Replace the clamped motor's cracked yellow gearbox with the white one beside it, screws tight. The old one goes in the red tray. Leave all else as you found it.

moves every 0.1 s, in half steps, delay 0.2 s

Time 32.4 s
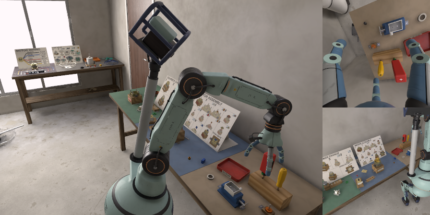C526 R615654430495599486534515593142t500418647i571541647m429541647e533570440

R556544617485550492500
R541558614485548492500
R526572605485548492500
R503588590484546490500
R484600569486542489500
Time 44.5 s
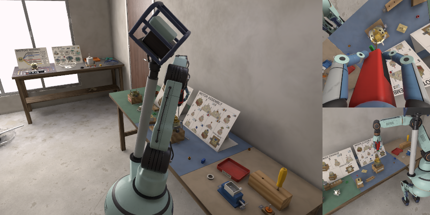C526 R534643568500600500557500582040t500471646i521513645m473515646e521577483

R502514495
R503510496t499523489i484490492
R504508498
R503506501
hold
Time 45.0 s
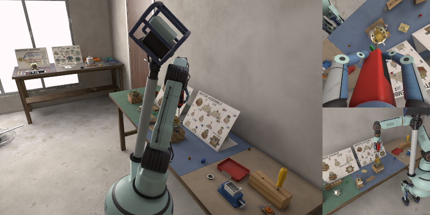C526 R534646567501600499557500582040t500471646i521513645m473515646e521577482

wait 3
Rt499523490i485490493m526477483
hold
hold
R500502500
R500508500
R500512500
R500514500
R500514500
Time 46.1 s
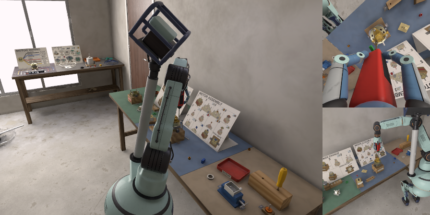C526 R534647567501600500557500582040t500471646i521512645m473515646e521577482

R500514500t499523490i486491493
hold
R501516502
hold
R499518503
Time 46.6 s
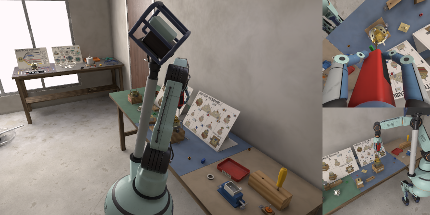C526 R534648567501600500557500582040t500471646i521512645m473515646e521577482

Rt499523490i487491494
Ri478487486m529484485
hold
R501518502
hold
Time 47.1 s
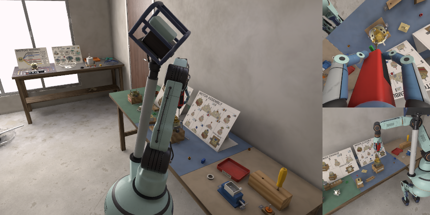C526 R534647567501600500557500582039t500472645i520512644m473516645e521577482

hold
R499518503
hold
R499518503
hold
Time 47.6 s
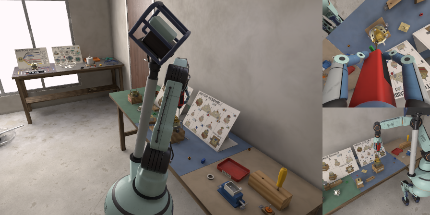C526 R535647567501600499557500582039t500472645i521512644m474516645e521577482

R499518503
hold
R499518503
hold
R499518503
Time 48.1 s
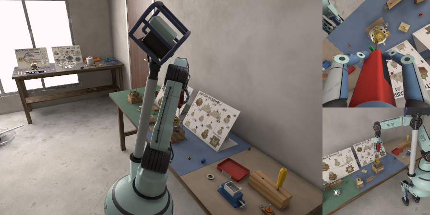C526 R535647567501600499557500582039t500472645i521512644m474516645e521577482

hold
R499518503
hold
R500518504
hold
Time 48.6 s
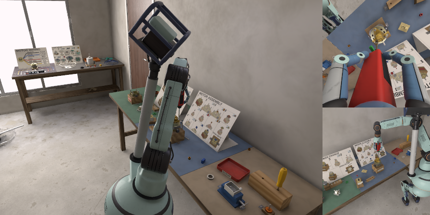C526 R534647567501600499557500582039t500472645i521512644m474516645e521577482

R499518503
hold
hold
hold
R501516502
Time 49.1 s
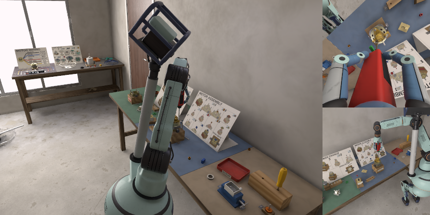C526 R534647567501600499557500582039t500472645i521512644m474517645e521577482

hold
R499518503
hold
hold
hold
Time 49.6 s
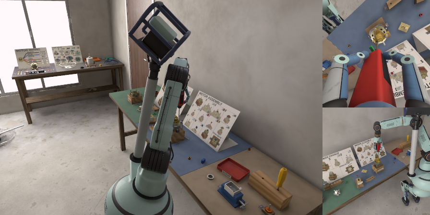C526 R534647567501600499557500582039t500472645i521512644m474517645e521577482

hold
hold
hold
hold
R499510503
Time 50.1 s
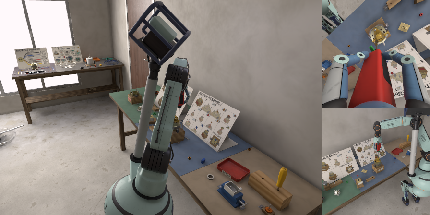C526 R534647567501600499557500582039t500472645i521512644m474517645e521577482

R499502503500504500500
R499490503
R500476504
R492462517
R484462532500500500500
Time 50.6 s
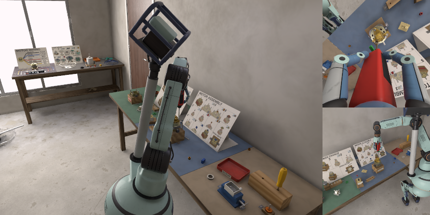C526 R534645567501600499558500581039t500472645i521512644m474517645e521577482

R480476543
R480494543
R485504534
R490510520499500498500
R495510509
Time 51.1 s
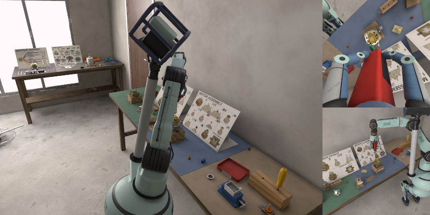C526 R530640577501600499558500581039t500472645i521512644m475517646e519581490

R499508503
hold
hold
R500498500
Rt500522491i476488487m526481486
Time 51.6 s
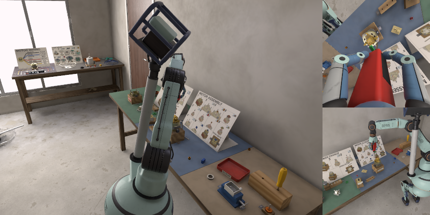C526 R530642578502600498558500581039t500472645i521512644m475517646e518584493

hold
hold
R496506497
R494514496498500501500
R494518496497500499500
R498516496
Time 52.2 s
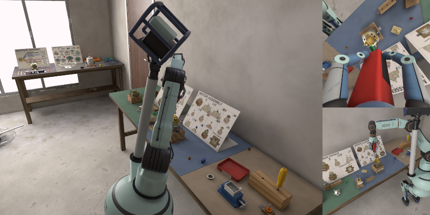C526 R529643578502600498558500581039t500472646i521513644m474516646e518583493

R501510497i477487487m528482485
R502508499
hold
hold
hold
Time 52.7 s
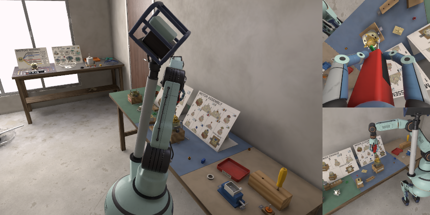C526 R529647578502600497558501581039t500472646i521513644m474517646e518583493

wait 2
R500502500
R500508500
R500512500
R500514500
R500516500
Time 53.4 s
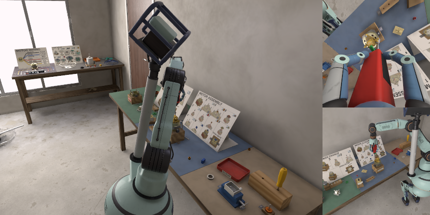C526 R529647578502600497558501581039t500472645i521512644m474517646e518583493

hold
R501516502
hold
R501518502
hold
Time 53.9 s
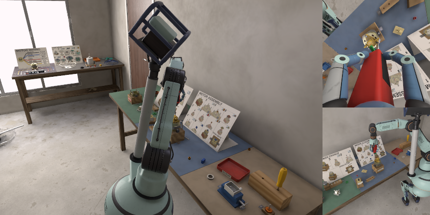C526 R529648577503600498558500581039t500472645i521513644m474516646e518583493

hold
hold
hold
hold
hold
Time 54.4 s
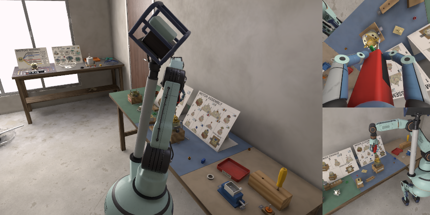C526 R529648577502600498558500581039t500472645i520512644m474516646e518583493

R499520503
hold
hold
hold
hold
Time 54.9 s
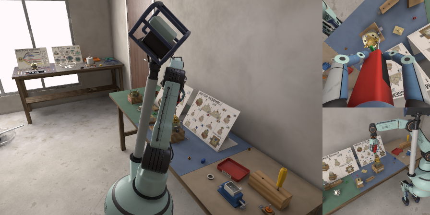C526 R529647577503600498558500581039t500472645i520513644m474516646e518583493

hold
R500520504
hold
R499520503
R501518502
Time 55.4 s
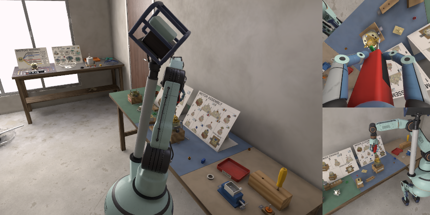C526 R529647577503600498558500581039t500472645i520513644m474516646e518583493

hold
hold
hold
hold
hold
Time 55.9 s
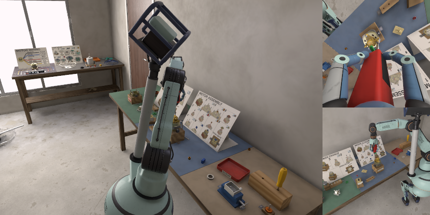C526 R529647577503600498558500581039t500472645i520513644m474516646e518583493

R499518503
hold
hold
hold
hold
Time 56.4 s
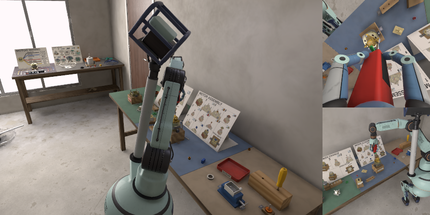C526 R529647577503600498558500581039t500472645i520513644m474516646e518583493

hold
hold
hold
hold
hold
